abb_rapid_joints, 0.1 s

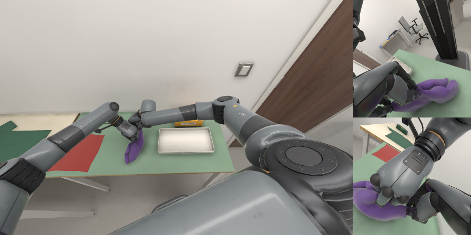R joints 58 32 -79 85 52 -38 24, 599 44 123, -1 -1 -100, 64 77 -1, 0, tips 17 35 123, 24 50 125, 6 46 123, -14 43 56. L joints 55 36 -63 72 104 -80 -93, 531 89 110, -1 0 -100, 65 76 -1, 0, tips 17 -33 124, 24 -48 124, 6 -47 125, -14 -42 56. Torso joints 770. Base. Camera 121 -28 739, 59 -23 -78, -36 -93 0
T_ROB_R: MoveAbsJ [58.0,32.2,-79.2,84.6,51.8,-38.4,24.0], vmax, fine, tool0;
T_ROB_R: g_MoveTo 0.0;
T_ROB_R: Set_thumb [16.6,34.8,123.0];
T_ROB_R: Set_index [23.7,49.9,124.8];
T_ROB_R: Set_middle [5.6,46.1,123.1];
T_ROB_R: Set_ring [-13.6,42.7,56.0];
T_ROB_L: MoveAbsJ [54.6,35.7,-63.0,71.9,104.5,-79.7,-93.5], vmax, fine, tool0;
T_ROB_L: g_MoveTo 0.0;
T_ROB_L: Set_thumb [16.8,-32.8,123.6];
T_ROB_L: Set_index [23.5,-47.7,124.0];
T_ROB_L: Set_middle [5.6,-46.7,124.5];
T_ROB_L: Set_ring [-13.5,-42.5,56.3];
Set_torso [770.2];
Set_base [0.0,0.0,0.0];

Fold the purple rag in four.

T_ROB_R: MoveAbsJ [58.1,31.0,-80.2,79.7,54.7,-35.2,20.3], vmax, fine, tool0;
T_ROB_R: g_MoveTo 0.1;
T_ROB_R: Set_thumb [20.8,63.9,110.1];
T_ROB_R: Set_index [22.7,32.6,116.7];
T_ROB_R: Set_middle [5.6,35.7,116.2];
T_ROB_R: Set_ring [-13.4,42.6,56.2];
T_ROB_L: MoveAbsJ [55.7,28.7,-63.6,61.1,103.0,-79.3,-97.8], vmax, fine, tool0;
T_ROB_L: g_MoveTo 0.5;
T_ROB_L: Set_thumb [20.8,-63.8,110.5];
T_ROB_L: Set_index [22.6,-33.1,117.1];
T_ROB_L: Set_middle [5.6,-33.8,116.5];
T_ROB_L: Set_ring [-13.3,-41.7,57.0];
